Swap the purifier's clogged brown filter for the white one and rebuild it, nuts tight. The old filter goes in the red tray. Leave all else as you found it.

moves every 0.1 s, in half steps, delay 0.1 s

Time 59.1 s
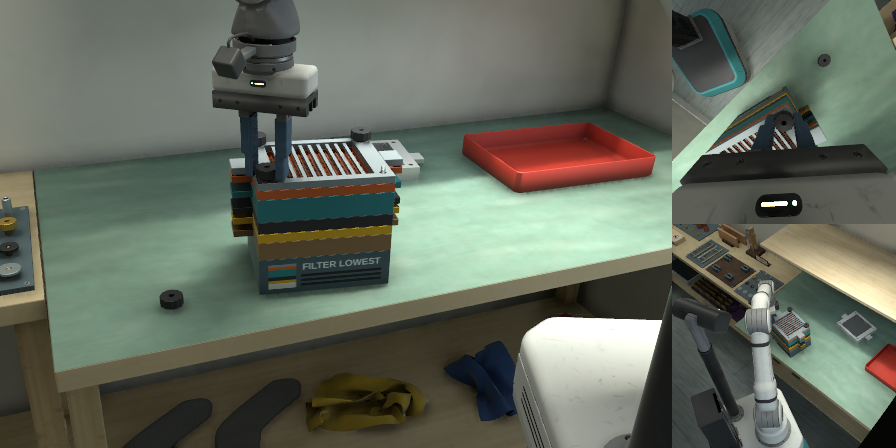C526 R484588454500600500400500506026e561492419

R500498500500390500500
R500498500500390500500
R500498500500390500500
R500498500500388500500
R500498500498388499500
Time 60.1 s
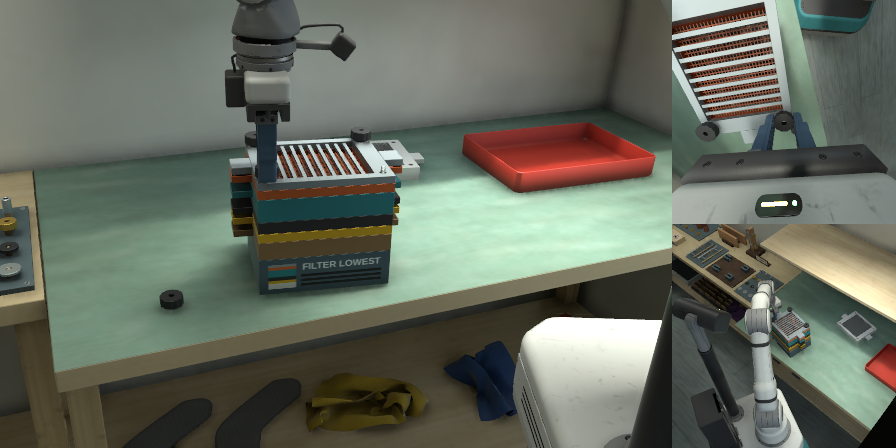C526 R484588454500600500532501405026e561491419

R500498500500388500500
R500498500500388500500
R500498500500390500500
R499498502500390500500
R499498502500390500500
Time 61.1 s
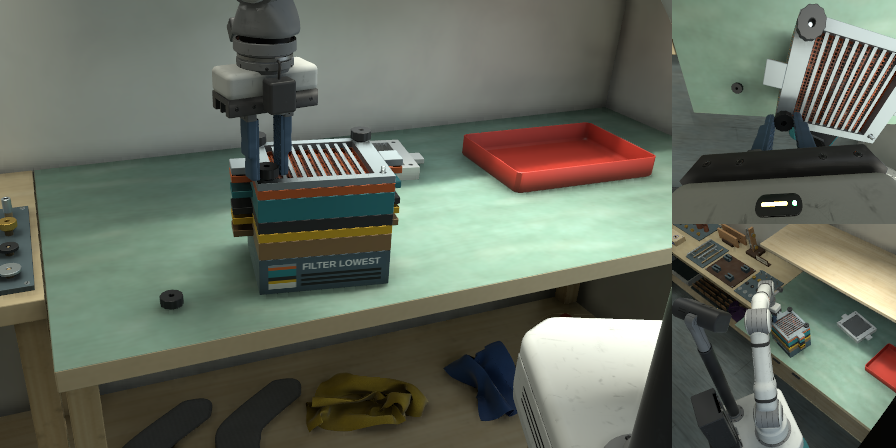C526 R484588454500600500575500566026e561492419

R500498500498474499500
hold
hold
hold
hold
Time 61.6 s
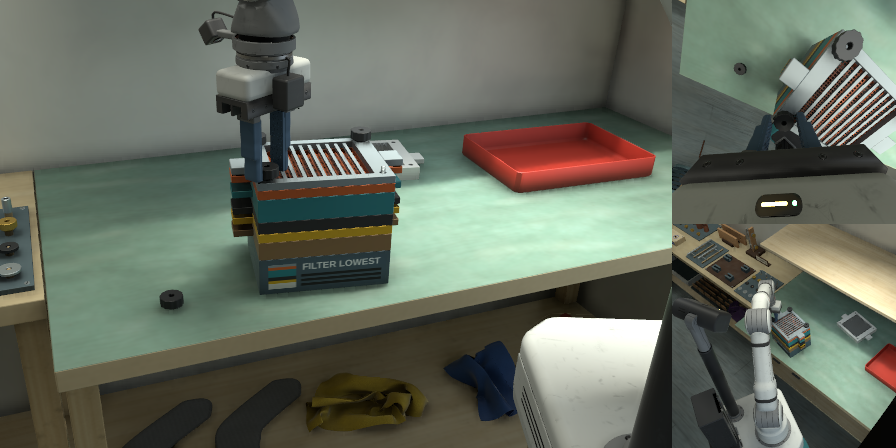C526 R484588454500600500560500580035e561492419

R500500500500546500500
R500500500500592500500
R500500500500616500500
R502500501501616498500
R502500501501618498500
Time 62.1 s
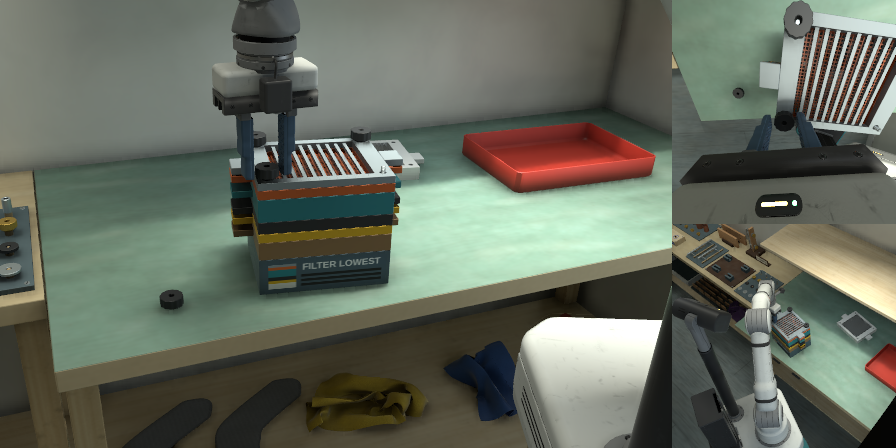C526 R484588454500600499598500521035e561492419

R500500500502618499500
R500500500502618501500
R500500500500618500500
R500500500500618500500
R500500500501618498500
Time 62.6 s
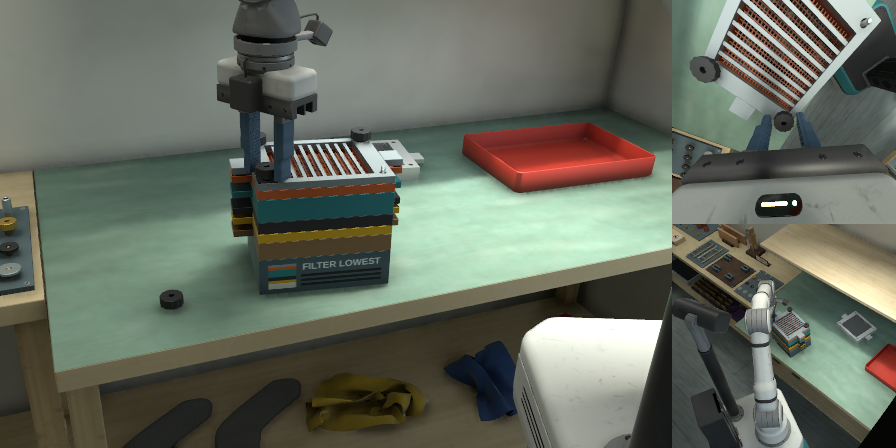C526 R484588454500600500567500426035e561492419

R500500500501618498500
R500500500500618500500
R500500500500616500500
R500498500500616500500
R500498500500618500500
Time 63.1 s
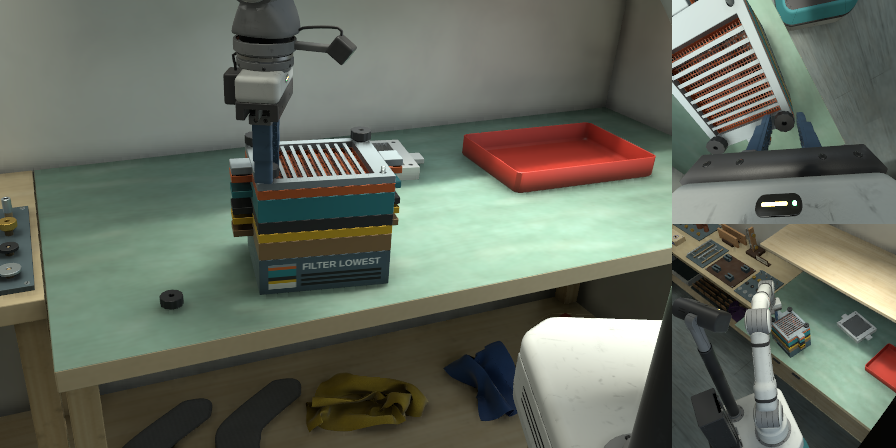C526 R484588454500600500470500405035e561492419

R500500500500618500500
R500500500500618500500
R500500500501618498500
R500500500501618498500
R500500500500618500500
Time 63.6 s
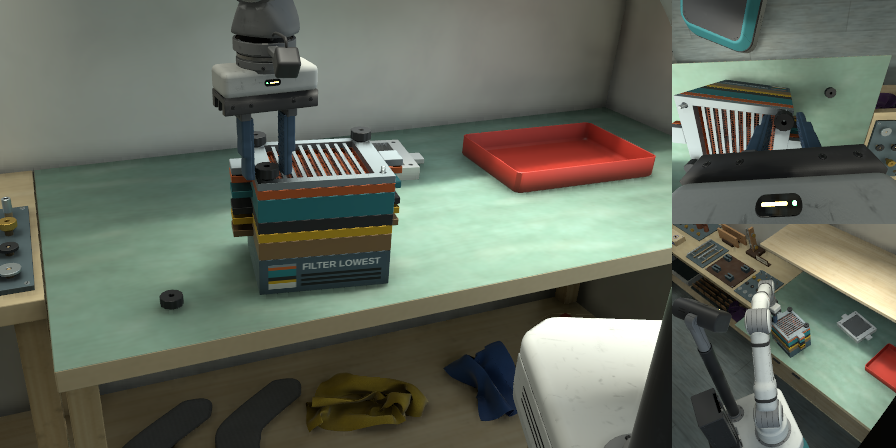C526 R484588454501600500402501478035e561492419

R500500500500618500500
R500498500500618500500
R500500500500618500500
R500500500500616500500
R502500501500616500500
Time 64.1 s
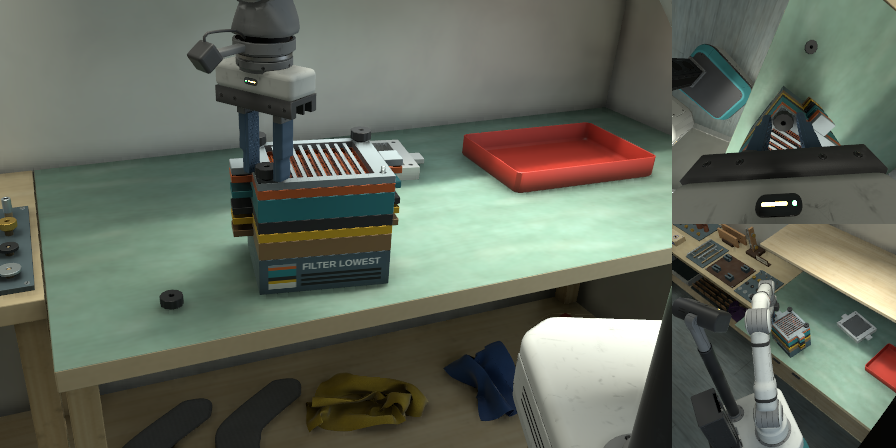C526 R484588454500600500432500573035e561492419

R500498500501618498500
R500498500501618498500
R500500500500610500500
R500500500500572500500
hold
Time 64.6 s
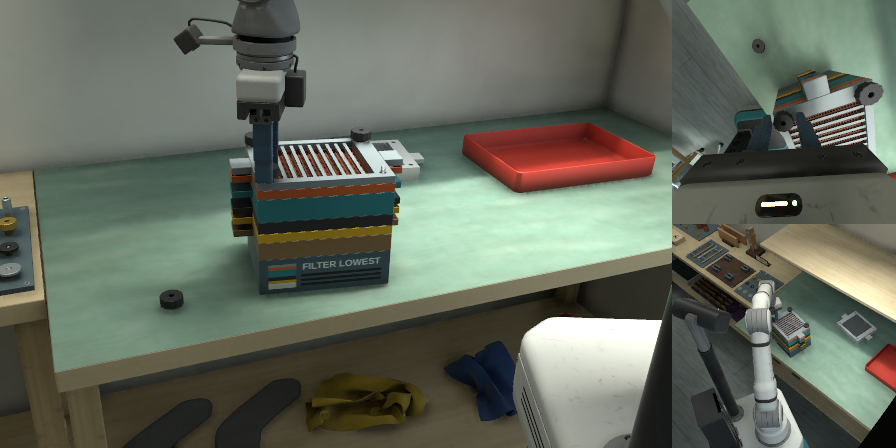C526 R484588454500600499517501598035e561492419

hold
R500500500500500500483
hold
hold
hold
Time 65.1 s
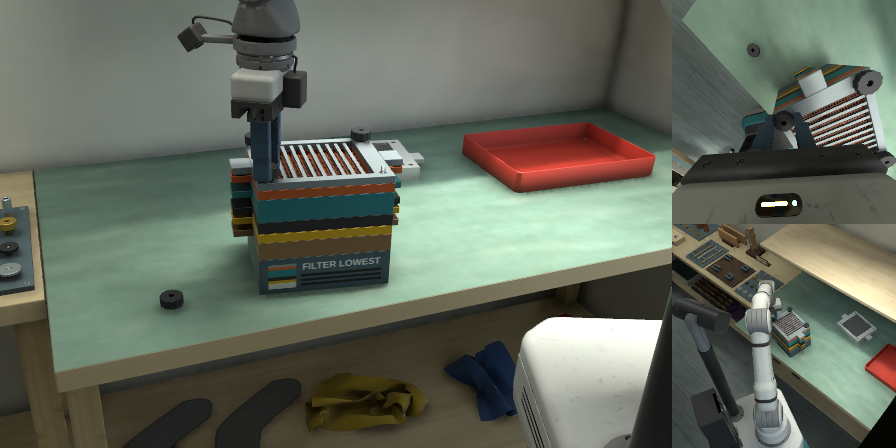C526 R484588454500600499520501598027e561492419

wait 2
R502500501502454501500
R502500501502408501500
R502500501500384500500
R502500501500382500500
R502500501499380502500
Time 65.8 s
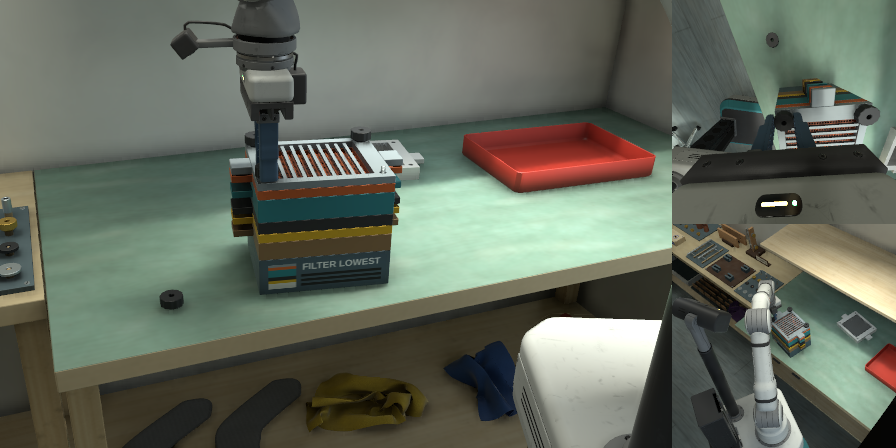C526 R484588454500600500460500591027e561492419

R502500501499380502500
R501500502499382502500
R501500502500382500500
R501500502500382500500
R499500502499382502500
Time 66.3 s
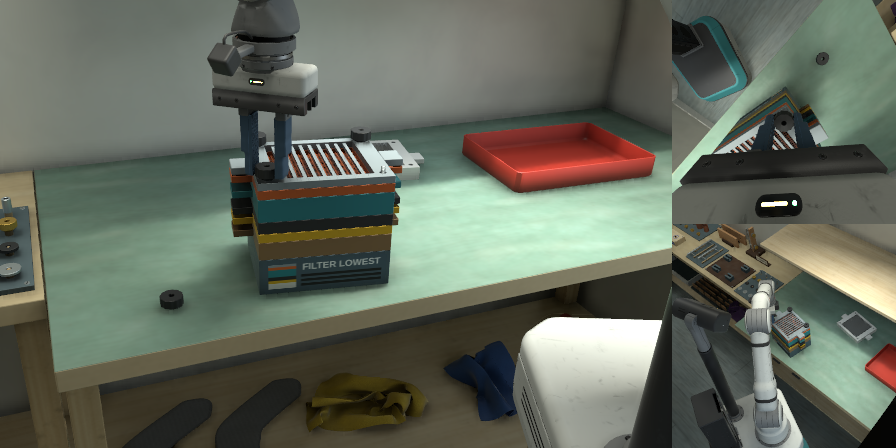C526 R484588454501600499401501511027e561492419

R499500502499382502500
R499500502499380502500
R499500502499380502500
R499500502499382502500
R499500502499382502500
